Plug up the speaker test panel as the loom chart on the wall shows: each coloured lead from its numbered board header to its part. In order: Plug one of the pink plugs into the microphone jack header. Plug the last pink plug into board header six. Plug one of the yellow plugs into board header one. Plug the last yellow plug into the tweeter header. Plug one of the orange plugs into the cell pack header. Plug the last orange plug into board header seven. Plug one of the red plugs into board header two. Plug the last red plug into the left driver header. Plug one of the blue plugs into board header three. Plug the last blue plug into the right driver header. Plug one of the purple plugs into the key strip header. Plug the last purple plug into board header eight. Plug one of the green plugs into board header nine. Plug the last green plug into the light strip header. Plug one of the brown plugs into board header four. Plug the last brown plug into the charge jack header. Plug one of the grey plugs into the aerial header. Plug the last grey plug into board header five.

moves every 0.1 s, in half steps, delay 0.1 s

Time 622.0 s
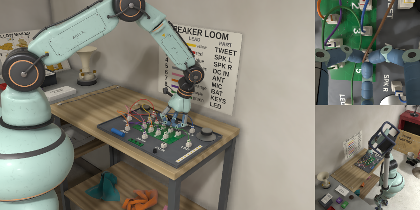C522 R515637534471595511593525527007t500486633i510505632m491504631e474517509

Rt500507496i492496495m506497496
R501504502i493496495m505497497
R501502502t500506497i493497496
Ri494497496m504498498
hold
R501502502
hold
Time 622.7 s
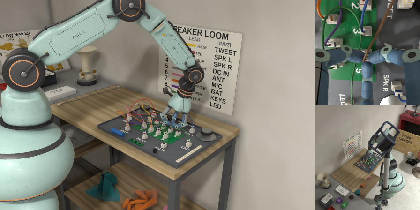C522 R515637534471595511593525527007t500486633i510505632m491505631e474517509

hold
R501502502493500492500
R500502503487500485500i495497496
R500502503486500483500
R500502503486500483500
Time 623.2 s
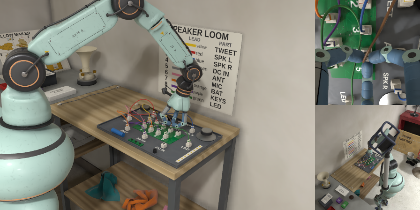C522 R515637535478597505595520526007t500486633i509505632m491505631e471514511

R500504500484500485500
R501504502485500486500
hold
R500504500497500497500
R502504499
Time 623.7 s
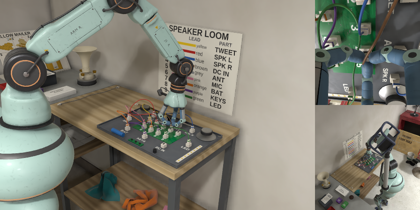C522 R515637534488599495596512524007t500487632i510506632m491505631e468512515

hold
hold
R503502500
R503500500
R500498500503500503500
